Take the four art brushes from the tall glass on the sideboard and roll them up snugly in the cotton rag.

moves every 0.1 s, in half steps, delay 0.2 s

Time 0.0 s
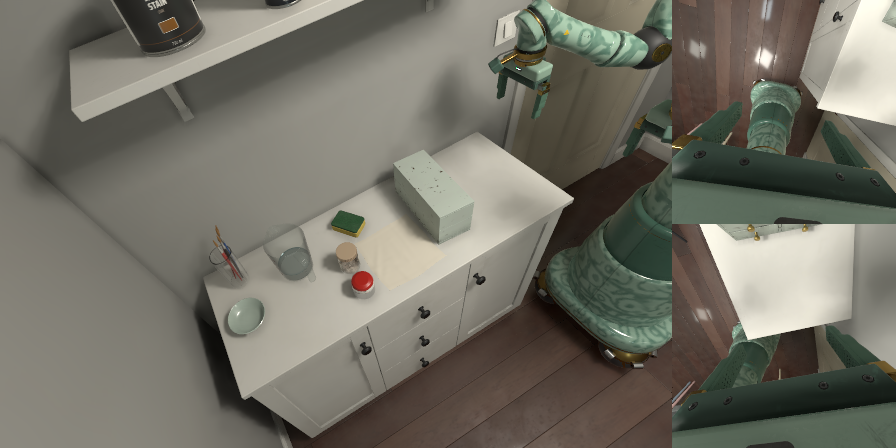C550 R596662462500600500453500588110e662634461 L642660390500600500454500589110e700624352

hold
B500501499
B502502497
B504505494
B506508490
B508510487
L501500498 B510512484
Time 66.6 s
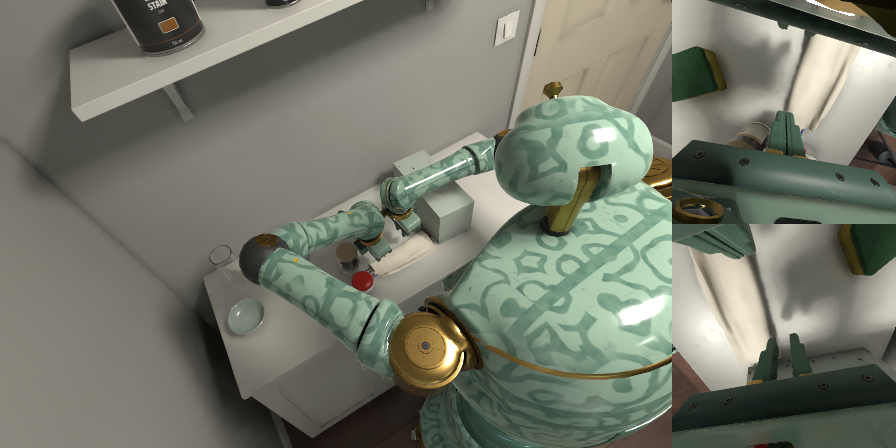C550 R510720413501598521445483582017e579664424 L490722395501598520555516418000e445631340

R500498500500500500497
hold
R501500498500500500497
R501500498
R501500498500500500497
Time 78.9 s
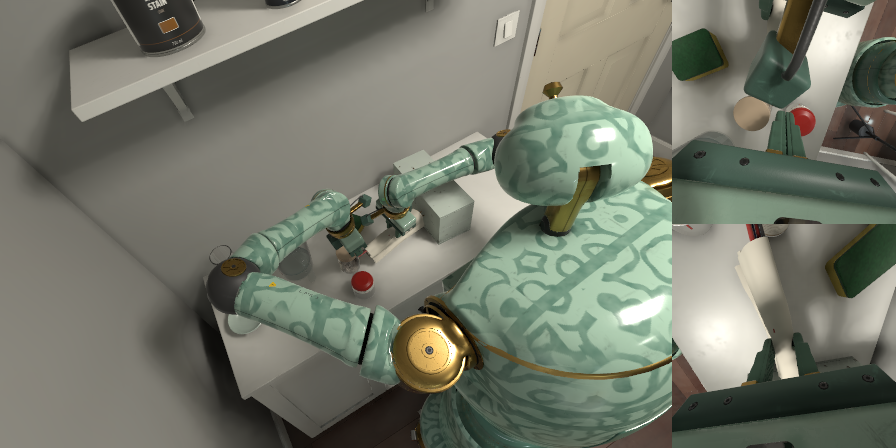C550 R504716411492598520443479579026e577663423 L480704386516598508547500412000e437623323

R501498498
hold
hold
hold
hold
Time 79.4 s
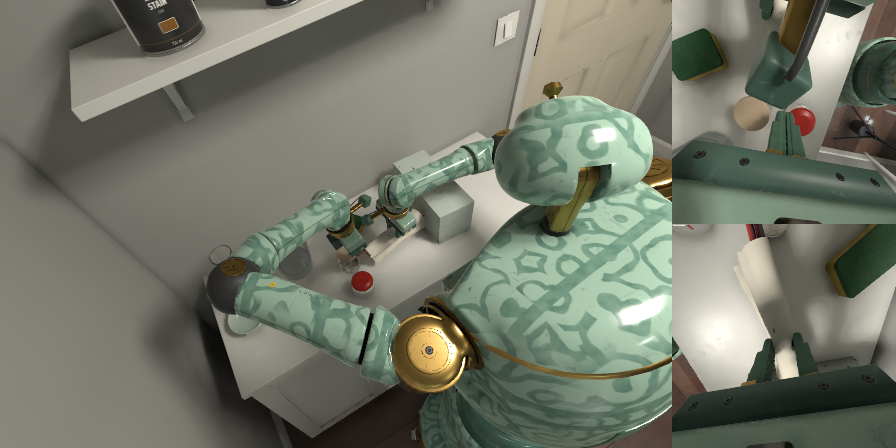C550 R504716410492598520443479579026e577663423 L480704386516598508547500412000e437623323

hold
hold
hold
hold
hold
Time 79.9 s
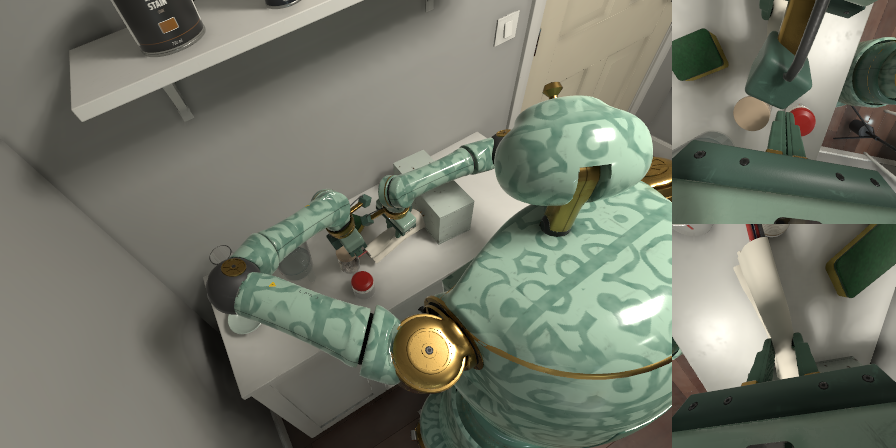C550 R504716410492598520443479579026e577663423 L480704386516598508547500412000e437623323

hold
hold
hold
hold
hold
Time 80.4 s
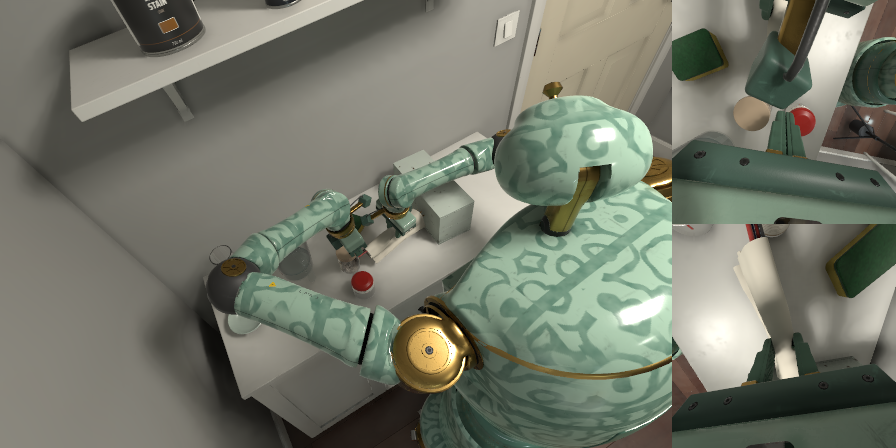C550 R504716410492598520443479579026e577663423 L480704386516598508547500412000e437623323

hold
hold
hold
hold
hold
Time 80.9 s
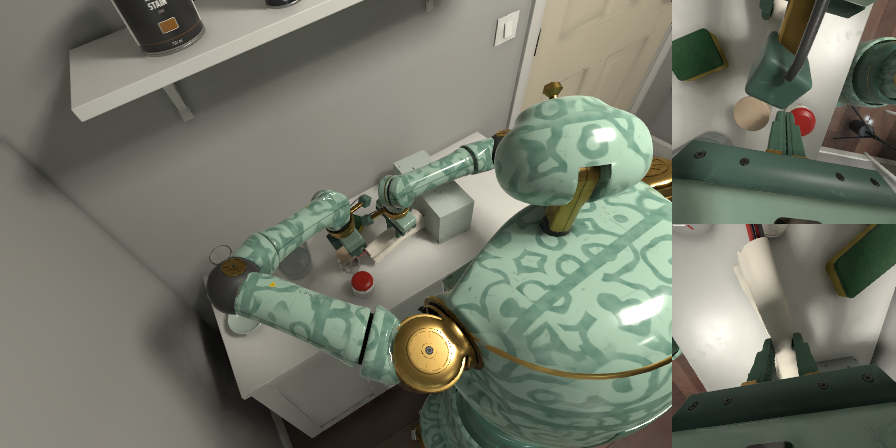C550 R504716410492598520443479579026e577663423 L480704386516598508547500412000e437623323

hold
hold
hold
hold
hold
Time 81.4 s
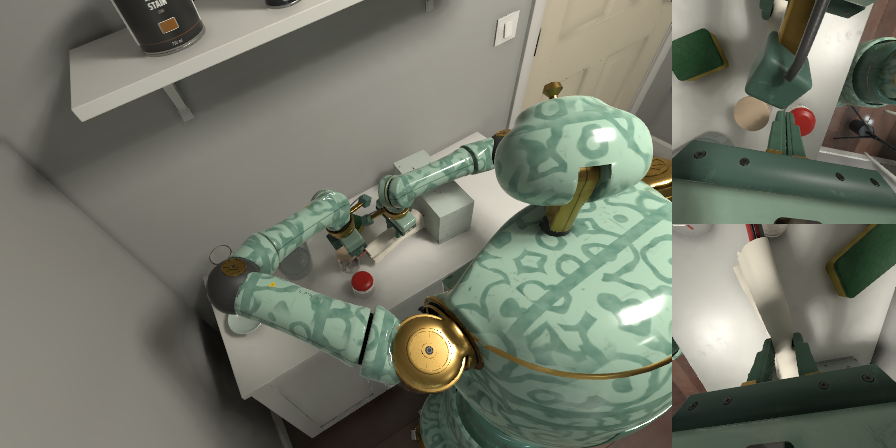C550 R504716410492598520443479579026e577663423 L480704386516598508547500412000e437623323

hold
hold
hold
hold
hold
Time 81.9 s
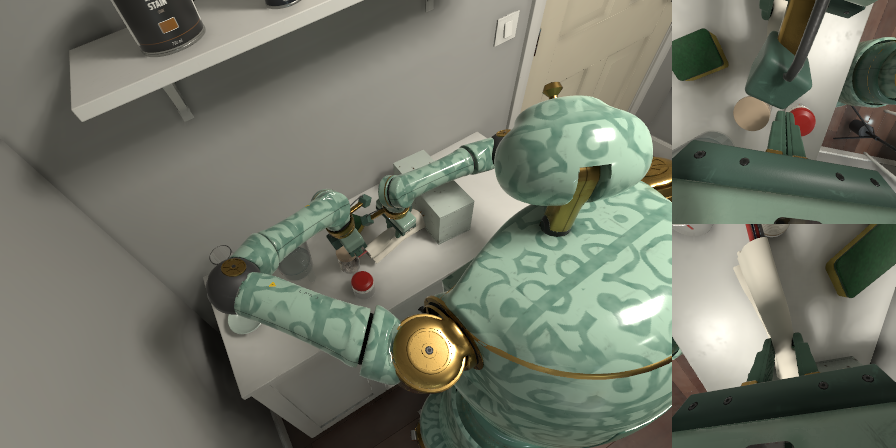C550 R504716410492598520443479579026e577663423 L480704386516598508547500412000e437623323

hold
hold
hold
hold
hold
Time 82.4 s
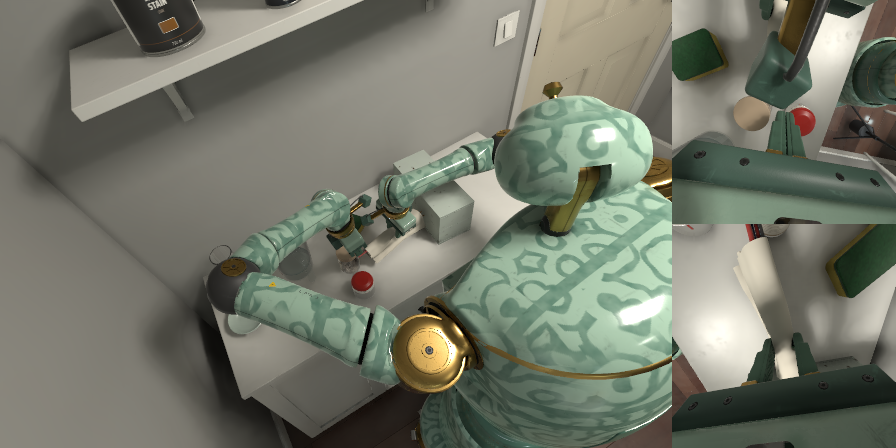C550 R504716410492598520443479579026e577663423 L480704386516598508547500412000e437623323

hold
hold
hold
hold
hold
hold
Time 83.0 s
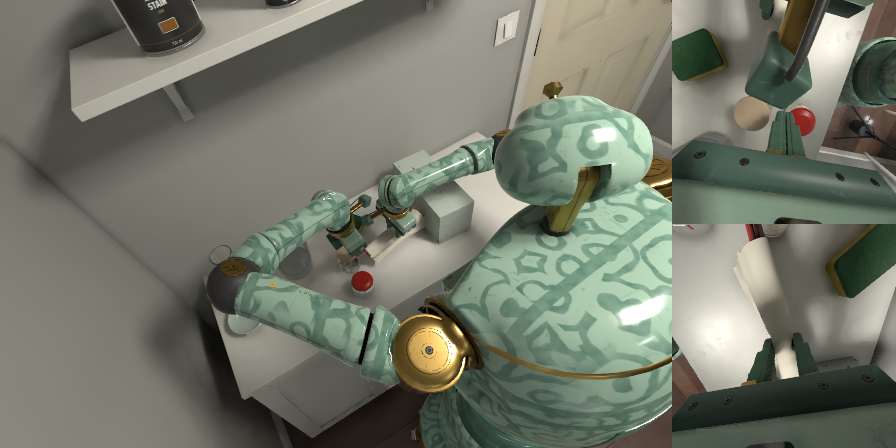C550 R504716410492598520443479579026e577663423 L480704386516598508547500412000e437623323

hold
hold
hold
hold
hold
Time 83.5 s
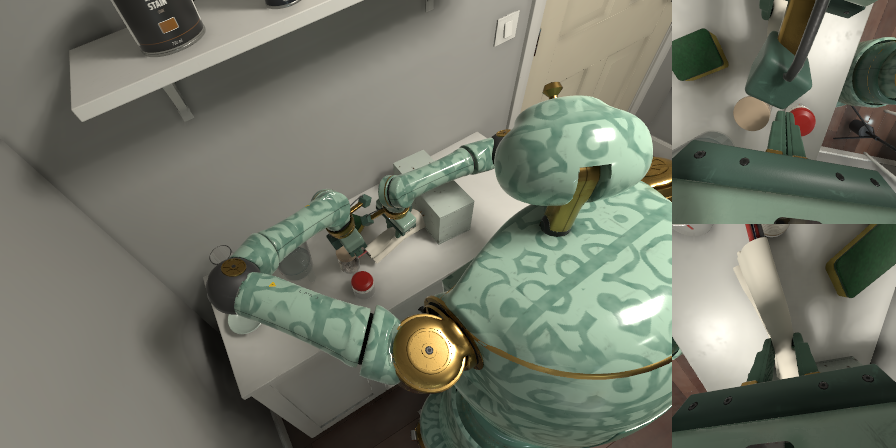C550 R504716410492598520443479579026e577663423 L480704386516598508547500412000e437623323

hold
hold
hold
hold
hold
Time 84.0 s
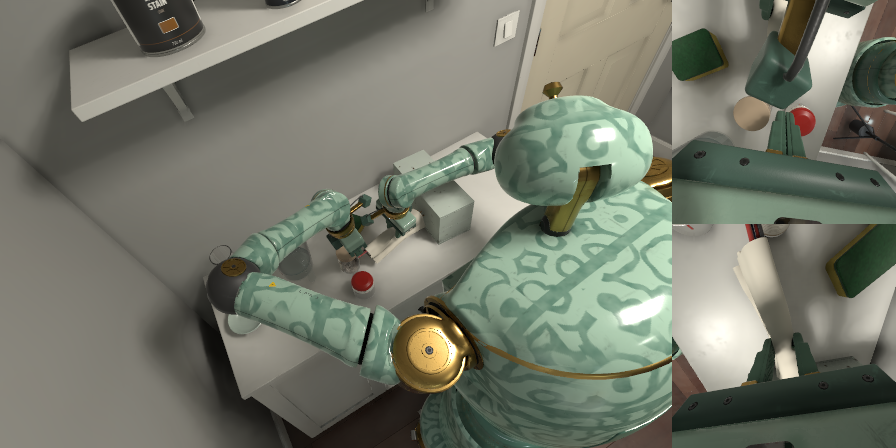C550 R504716410492598520443479579026e577663423 L480704386516598508547500412000e437623323

hold
hold
hold
hold
hold
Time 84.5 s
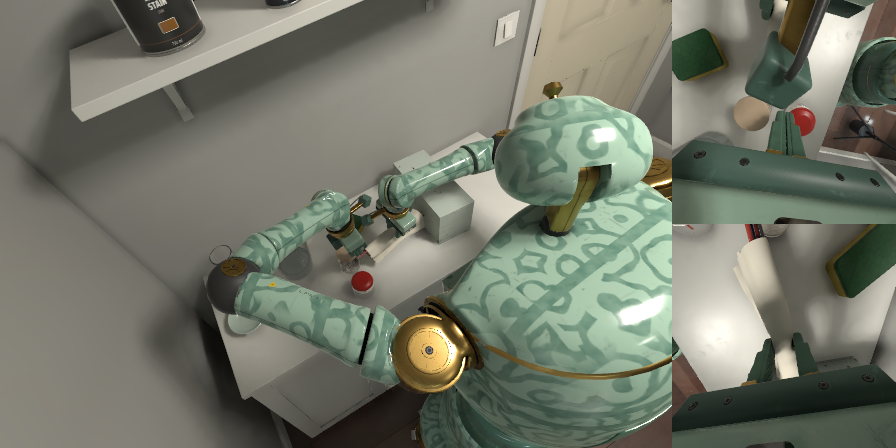C550 R504716410492598520443479579026e577663423 L480704386516598508547500412000e437623323

R501512498
R501524498
R503528495
R505526491499502502500
R509522485499504502500
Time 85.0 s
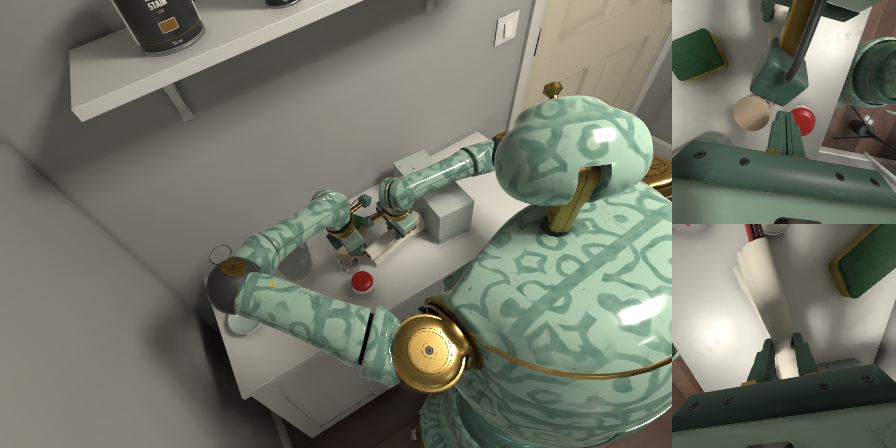C550 R504719410493598520443479579026e578666422 L480704386516598508547500412000e437623323

R512516477500506500500
R514512469500508500500
R515510467500510500500
R517510468497510498500
R516512470493510496500
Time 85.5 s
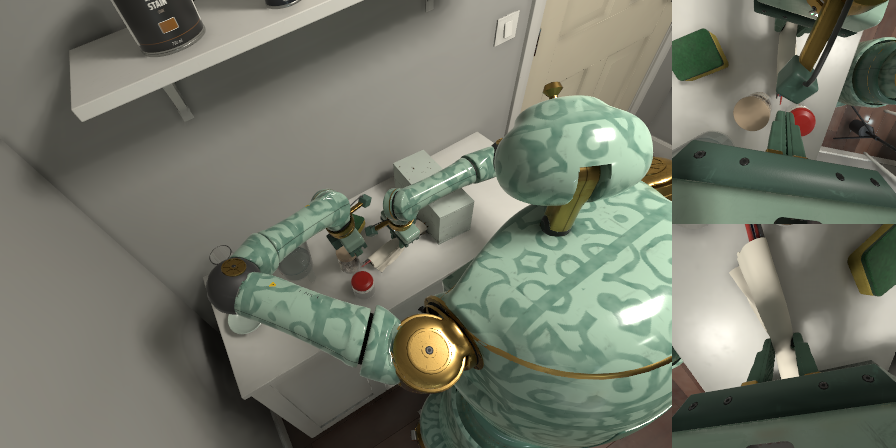C550 R507724405493598520447479582026e578668421 L480704386516598508547500412000e437623323

R514512473486508492500
R513510475481506489500
R509510482476506485500
R507510485472504485500
R505508491470502484500
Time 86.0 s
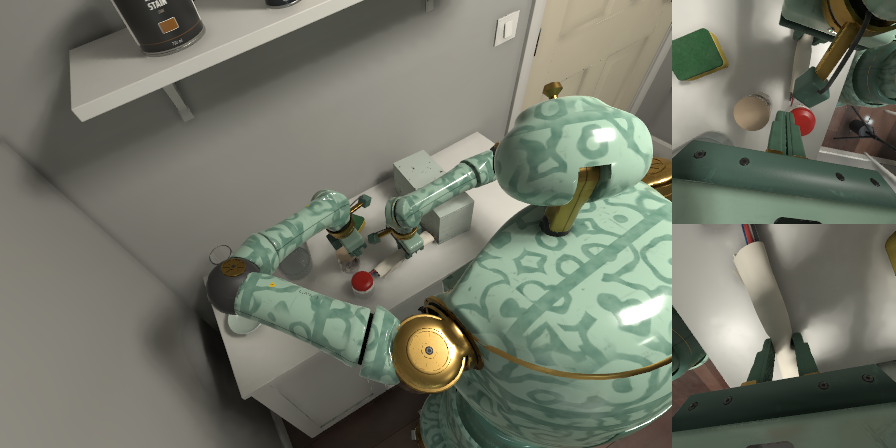C550 R511728398501600510452492587026e577669420 L480704386516598508547500412000e437623323

R503506495468500483500
R500502500466500482500
R499500502466502482500
R497496505468502483500
R497496505469500486500
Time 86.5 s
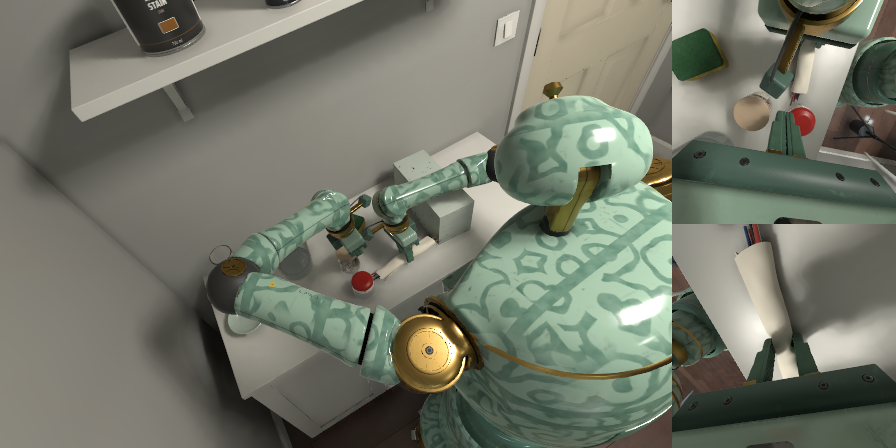C550 R511730396517597481455525586026e573670418 L480704386516598508547500412000e437623323

R498496503480500490500
R500498500
hold
hold
hold
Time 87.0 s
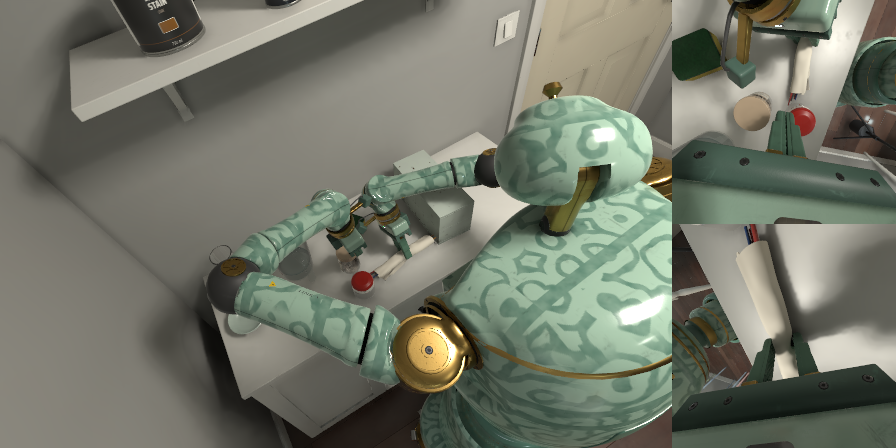C550 R511729397525590464458544579026e569669415 L480704386516598508547500412000e437623323

hold
hold
hold
hold
hold
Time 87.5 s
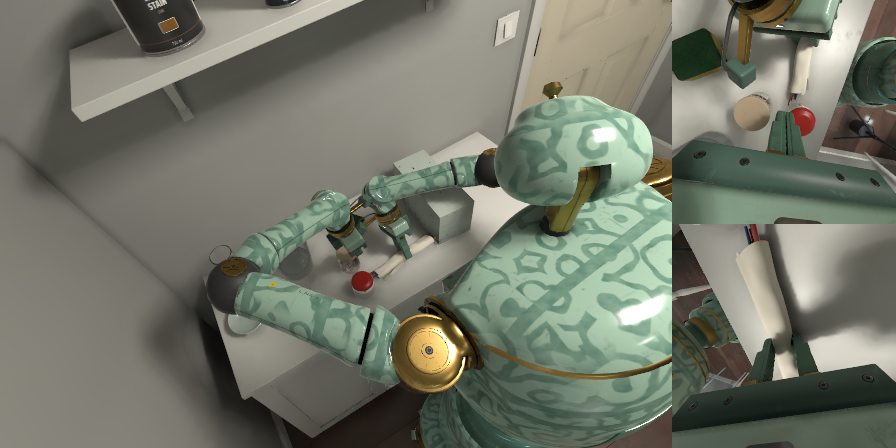C550 R511729397525590464458544580026e569669415 L480704386516598508547500412000e437623323

hold
hold
hold
hold
hold
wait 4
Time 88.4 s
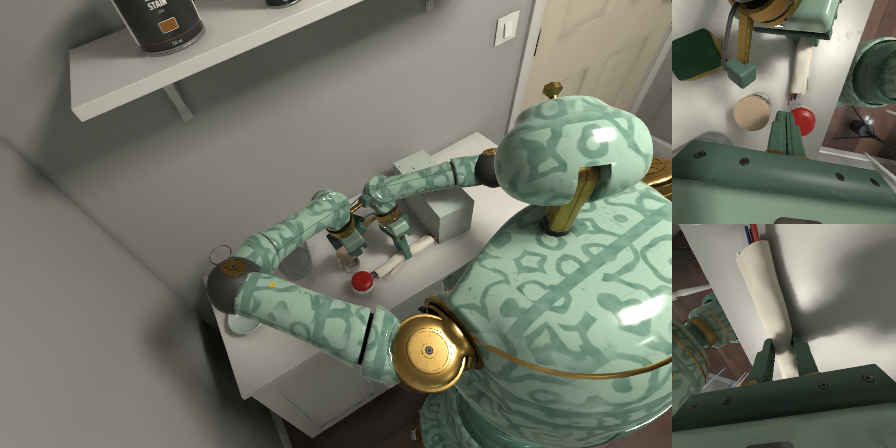C550 R511729397525590464458544580026e569669415 L480704386516598508547500412000e437623323

hold
hold
hold
hold
hold
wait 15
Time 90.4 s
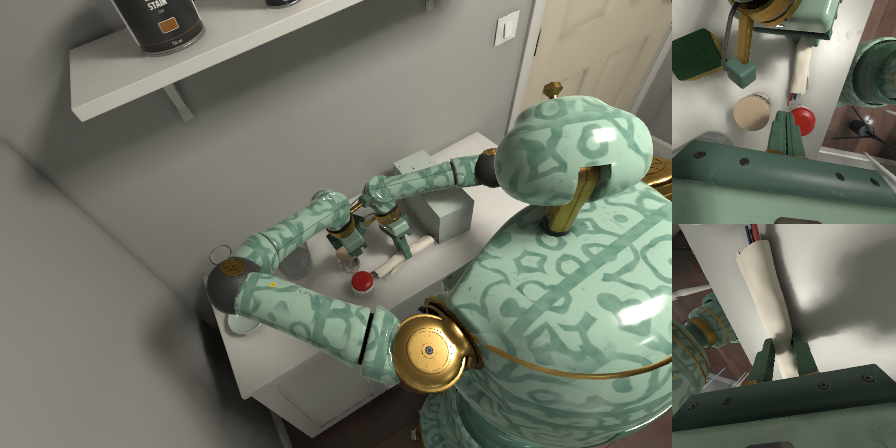C550 R511729397525590464458544580026e569669415 L480704386516598508547500412000e437623323

hold
hold
hold
hold
hold
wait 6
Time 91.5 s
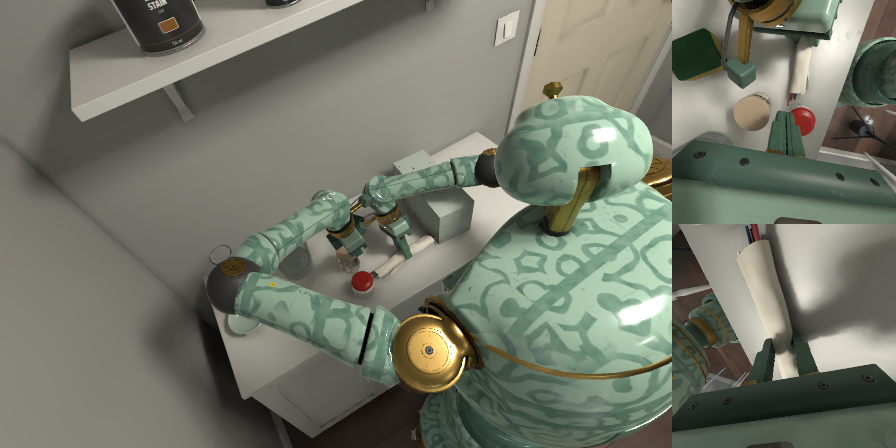C550 R511729397525590464458544580026e569669415 L480704386516598508547500412000e437623323

hold
hold
hold
hold
hold
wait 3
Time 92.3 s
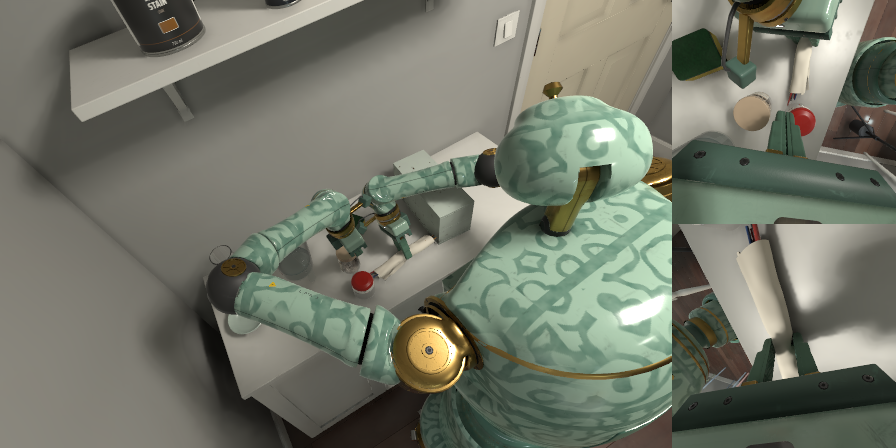C550 R511729397525590464458544580026e569669415 L480704386516598508547500412000e437623323

hold
hold
hold
hold
hold
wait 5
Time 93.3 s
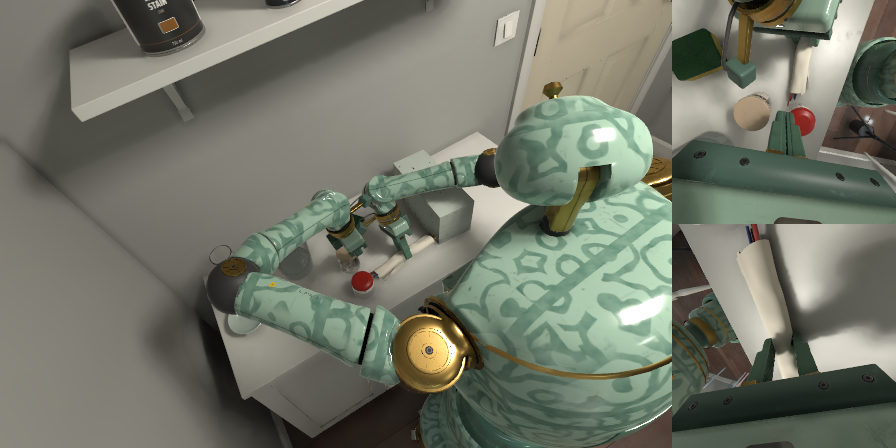C550 R511729397525590464458544580026e569669415 L480704386516598508547500412000e437623323

hold
hold
hold
hold
hold
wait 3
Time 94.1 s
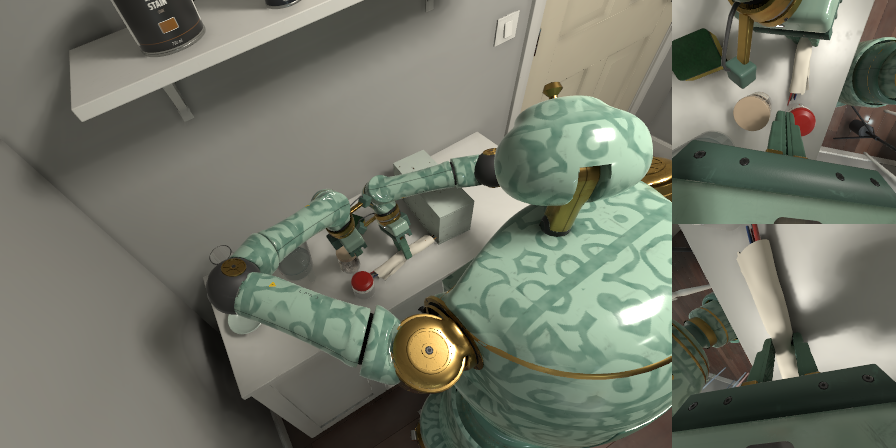C550 R511729397525590464458544580026e569669415 L480704386516598508547500412000e437623323

hold
hold
hold
hold
hold
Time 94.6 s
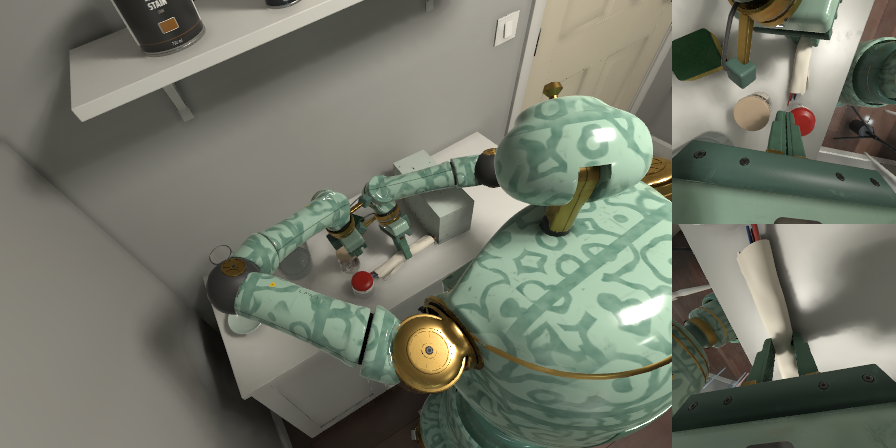C550 R511729397525590464458544580026e569669415 L480704386516598508547500412000e437623323

hold
hold
hold
hold
hold
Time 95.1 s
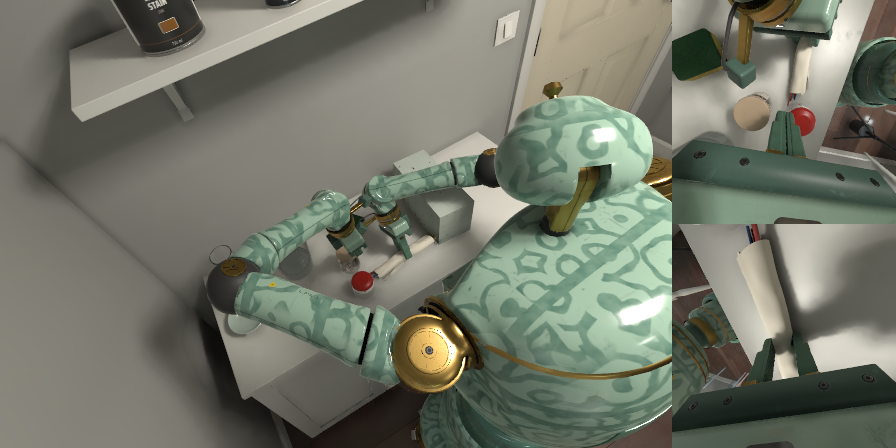C550 R511729397525590464458544580026e569669415 L480704386516598508547500412000e437623323

hold
hold
hold
hold
hold
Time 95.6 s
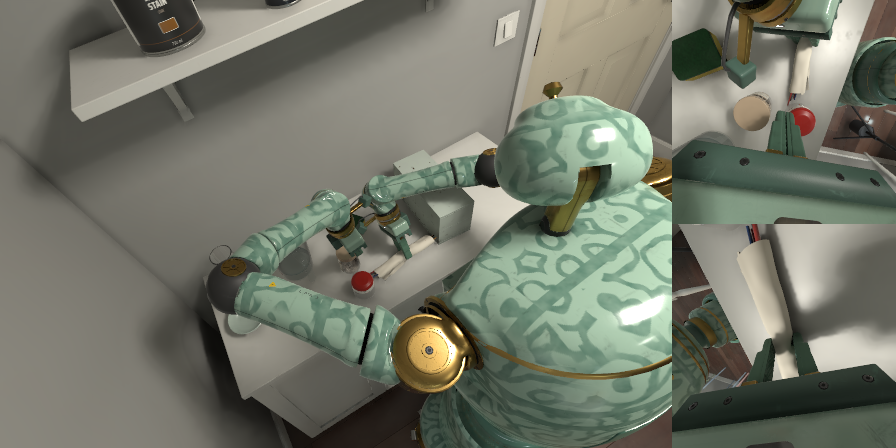C550 R511729397525590464458544580026e569669415 L480704386516598508547500412000e437623323

hold
hold
R500494500510500506500
R499488502521500512500
R499480506528498515500
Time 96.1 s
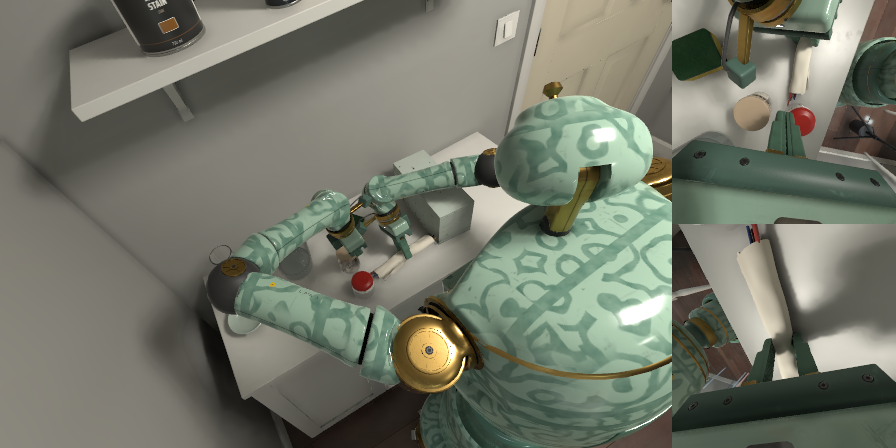C550 R511729397524591466458541581026e570669416 L480704386516598508547500412000e437623323

R495476511532496517500
R493474515532494517500e517490515
R491472518532492517500
R490472520532492520500
R491476523532492520500
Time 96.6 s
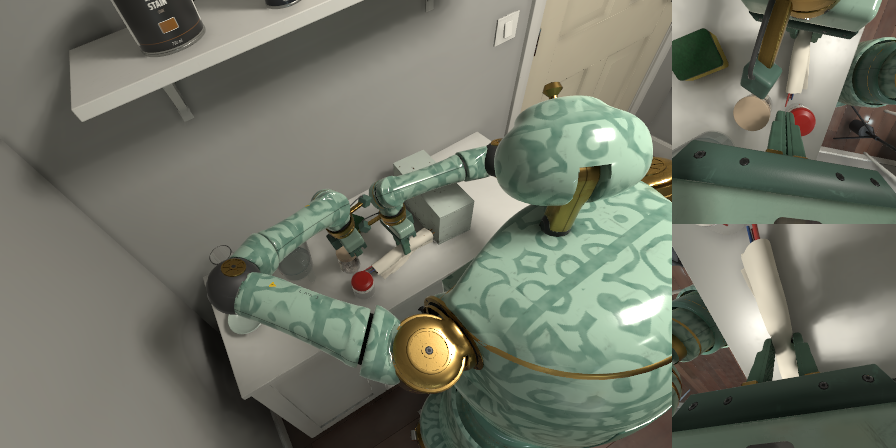C550 R509723400510599494451510586026e575666420 L480704386516598508547500412000e437623323

R491478523531492519500
R488480523531492519500
R489484522532492520500
R491490518530492520500
R495494516528494519500
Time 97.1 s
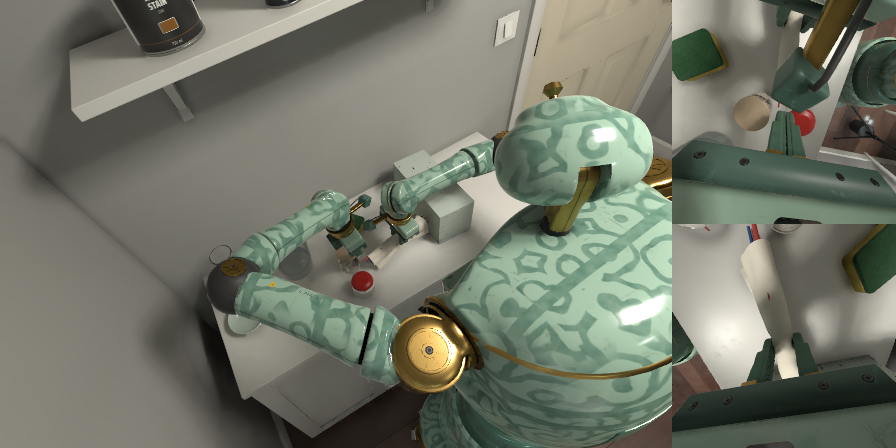C550 R506717407491597523446476581026e578664423 L480704386516598508547500412000e437623323

R496496514526494518500
R495498509525496517500
R497498505521498515500
R499498502513498510500
hold
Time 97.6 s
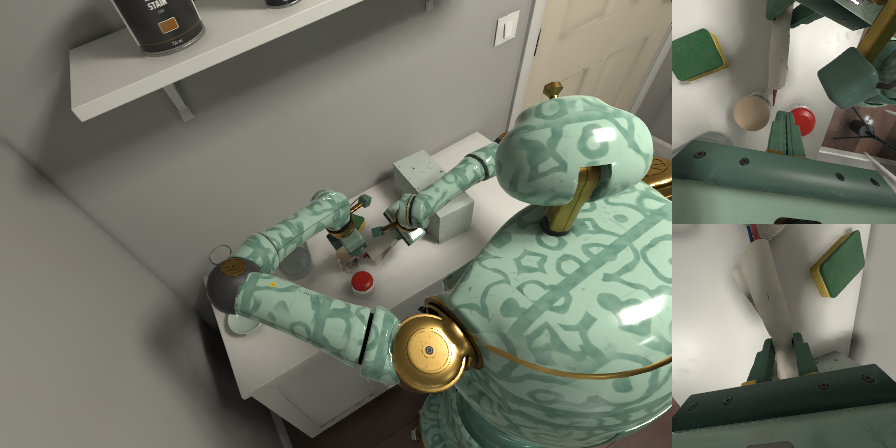C550 R505716410474586544449449570026e581666424 L480704386516598508547500412000e437623323

hold
R501500498
hold
hold
hold
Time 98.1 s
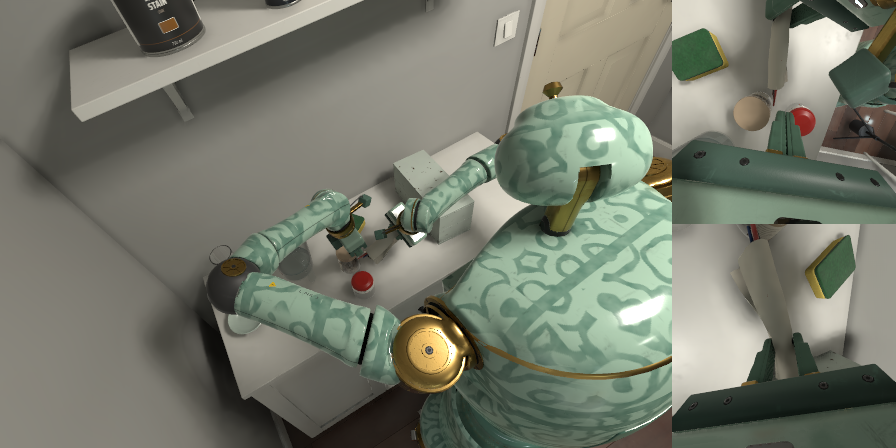C550 R505716410473585545449447568026e581666424 L480704386516598508547500412000e437623323

hold
hold
hold
hold
hold
